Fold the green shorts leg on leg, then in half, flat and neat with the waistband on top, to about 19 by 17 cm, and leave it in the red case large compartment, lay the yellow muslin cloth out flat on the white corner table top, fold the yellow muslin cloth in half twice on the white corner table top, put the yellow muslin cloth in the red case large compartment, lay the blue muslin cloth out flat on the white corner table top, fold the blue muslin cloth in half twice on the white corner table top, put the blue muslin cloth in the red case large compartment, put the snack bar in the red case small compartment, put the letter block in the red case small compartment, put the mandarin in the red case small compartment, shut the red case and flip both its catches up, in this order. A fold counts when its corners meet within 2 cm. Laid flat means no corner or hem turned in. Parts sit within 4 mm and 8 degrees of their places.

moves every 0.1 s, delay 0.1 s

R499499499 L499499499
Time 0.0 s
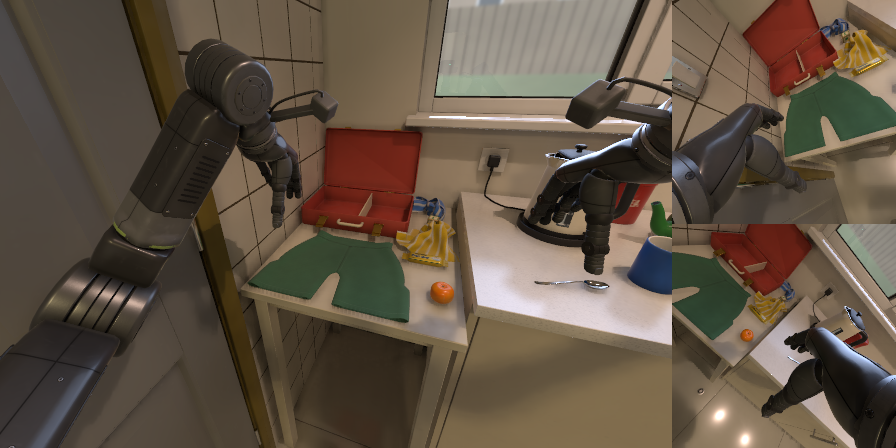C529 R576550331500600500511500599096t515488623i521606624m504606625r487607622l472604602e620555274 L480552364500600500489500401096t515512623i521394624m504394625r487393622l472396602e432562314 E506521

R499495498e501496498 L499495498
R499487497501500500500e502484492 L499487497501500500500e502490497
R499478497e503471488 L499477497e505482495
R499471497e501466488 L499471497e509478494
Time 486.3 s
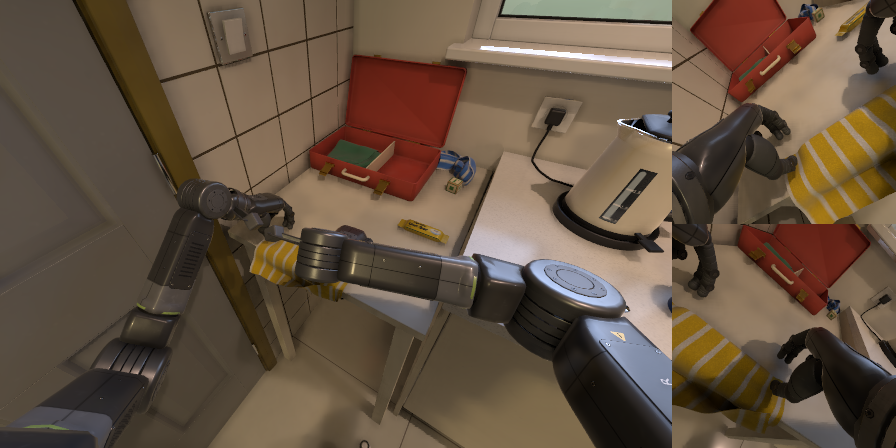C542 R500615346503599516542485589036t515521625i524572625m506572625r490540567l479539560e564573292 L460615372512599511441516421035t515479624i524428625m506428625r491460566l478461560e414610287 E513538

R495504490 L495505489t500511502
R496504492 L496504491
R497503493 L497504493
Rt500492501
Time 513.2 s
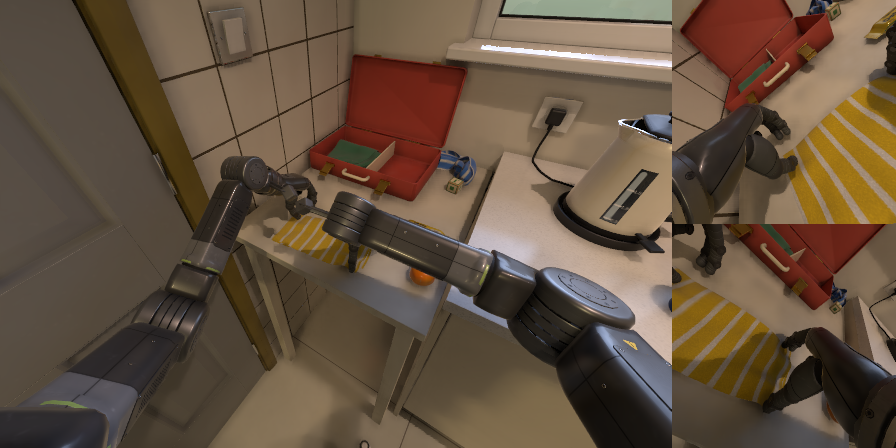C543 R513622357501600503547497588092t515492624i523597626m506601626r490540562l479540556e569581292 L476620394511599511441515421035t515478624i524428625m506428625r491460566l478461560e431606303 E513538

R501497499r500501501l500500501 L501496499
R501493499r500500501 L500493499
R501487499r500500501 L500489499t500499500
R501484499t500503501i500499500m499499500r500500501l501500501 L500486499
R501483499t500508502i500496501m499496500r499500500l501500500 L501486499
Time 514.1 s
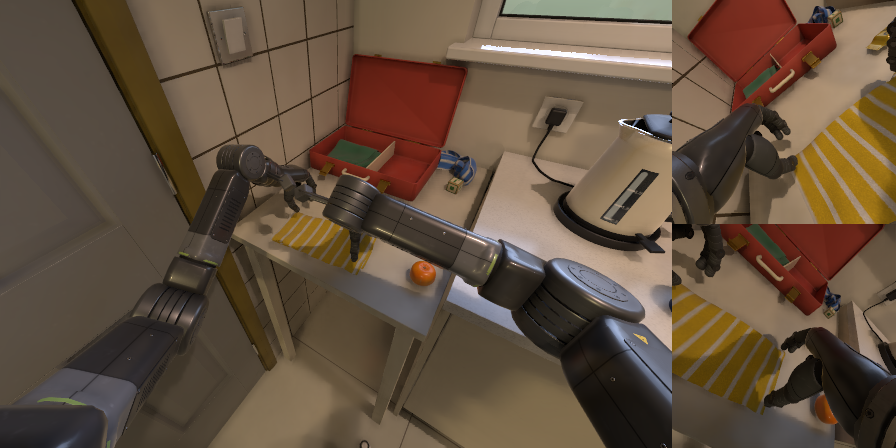C543 R514613357500600504545497589074t515502625i523589626m506593626r490541566l478539559e572577292 L476613394511599511441516421034t515478624i524428625m506428625r491460566l478461560e431603305 E513538

R512487496500498501500t500510500i500489500m500488500 L500489497
R515488496500498501500t500511500i500490500m500488500 L500490497
R515488495501497501500t500510500i500495500m500495500 L499491497
R513491495t500503500i500497500m500495500e515495497 L499492498
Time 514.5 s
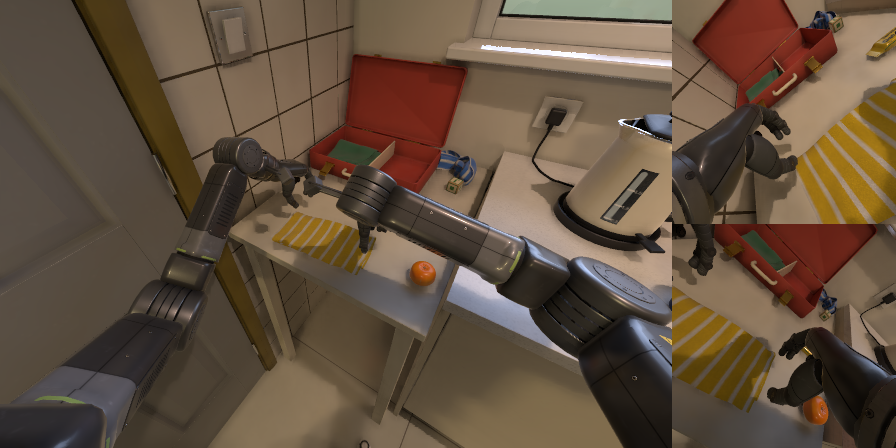C543 R520607356498600505542496591047t515515625i523576626m506577625r490541566l478539559e578576291 L475609393511599511441515421034t515478624i524428625m506428625r491460566l478461560e431602306 E513538

R510494496t500504499i500496499m500496499r500500499 L500494498
Rt500501500i500499500m500498500r500499500
R502498499t500502500i500499500m500499500
Rt500508499i500497499m500496499r500500498l501500499
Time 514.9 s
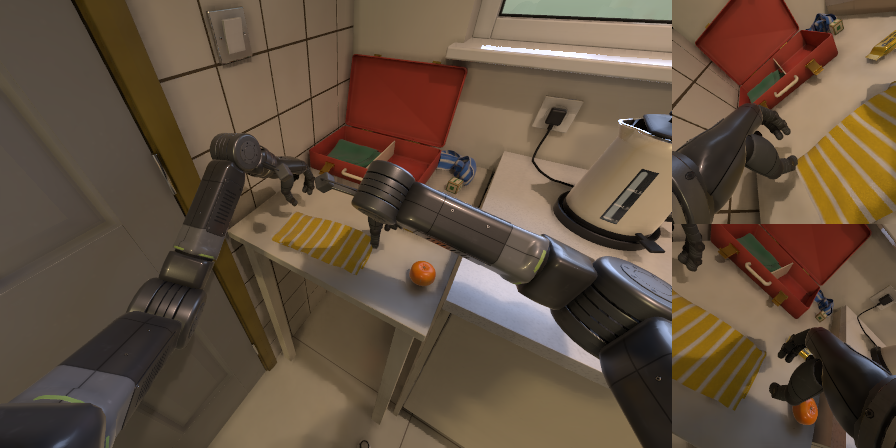C542 R520600354498600505542496591042t515517624i523574625m506574625r490540566l478539559e578569289 L473602392511599511440515421034t515478624i524428625m506428625r491460566l478461560e428596305 E513538

Rt500502500i500499500m500499500r500501500l501500500
Ri500502500m500501500r500500501l500500501
hold
hold
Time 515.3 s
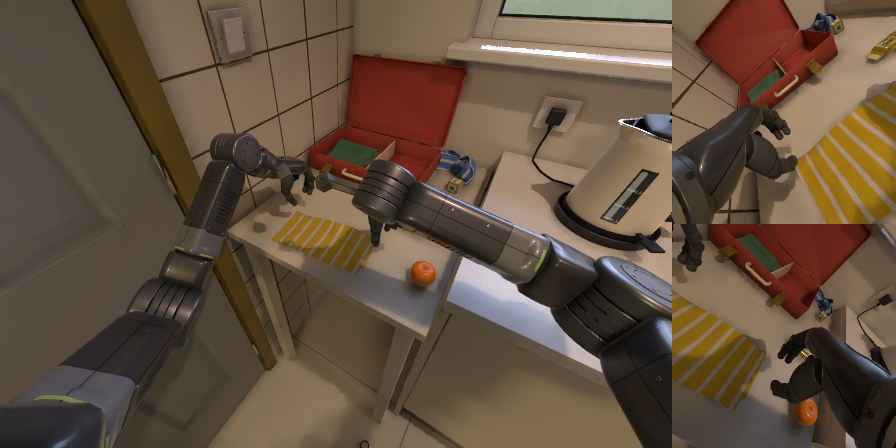C543 R522606355498600505541496591038t515520624i523573625m506573625r490540566l479539560e580575291 L475608393511599511441515421034t515478624i524428625m506428625r491460566l478461560e430601306 E513538

R500499499t500501500
R496501497502500499500t500502500
R492503495504500498500t501508499i500497500m500497500r500500498l500500499
R486506493507501496500t500501500i501500500m500500501r500500499
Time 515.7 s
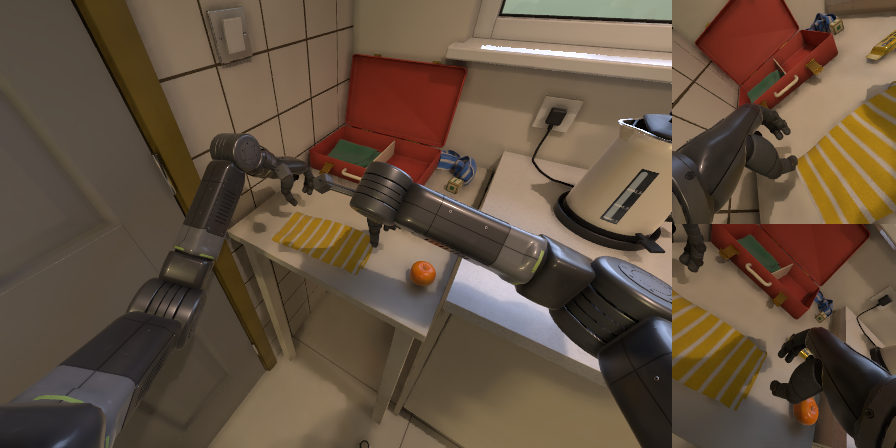C543 R520607354499600507541494591036t515523624i523574625m506573625r490540566l478539560e579575291 L475608393511599511441515421034t515478624i524428625m506428625r491460566l478461560e430601306 E513538

R483509492510501494500t500506499i500497500m500497500r500500499
R482512490511501494500t499497500i500499500m500499500r500500501l501500501
R484513490511501494500
R486514490508501496500t500496501
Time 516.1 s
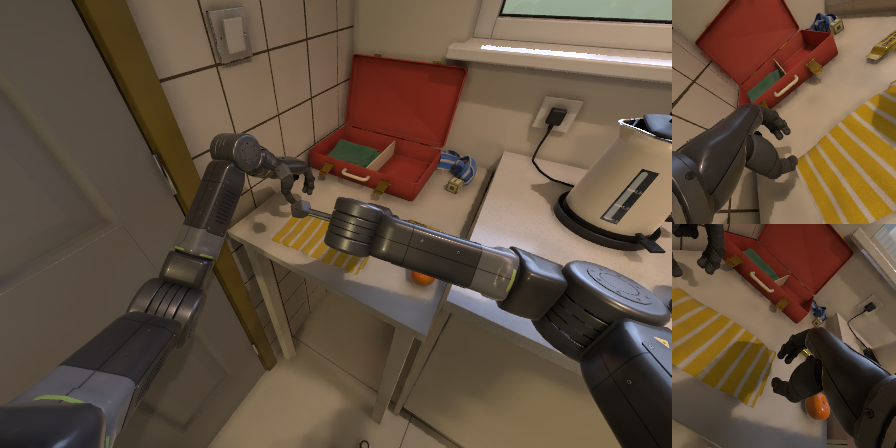C543 R514611352508597521542477588033t515523624i524572625m506572625r490540566l479539560e574578291 L475608393511599511441515421034t515478624i524428625m506428625r491460566l478461560e430601306 E513538

R488515491505501497500
R491513493
R495509495
R498505496
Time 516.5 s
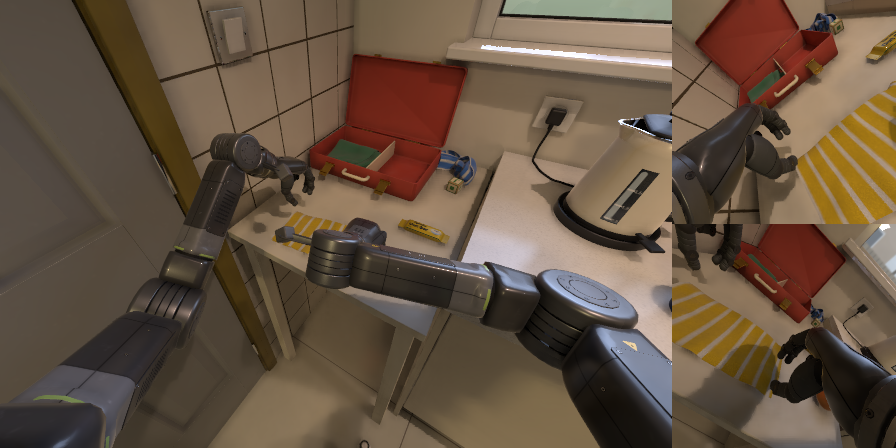C543 R510617349511596525542472587035t515522625i524572625m506572625r490540566l479539560e570582291 L475608393511599511441515421034t515478624i524428625m506428625r491460566l478461560e431601306 E513538

hold
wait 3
R501500499
R501501500
R501502500
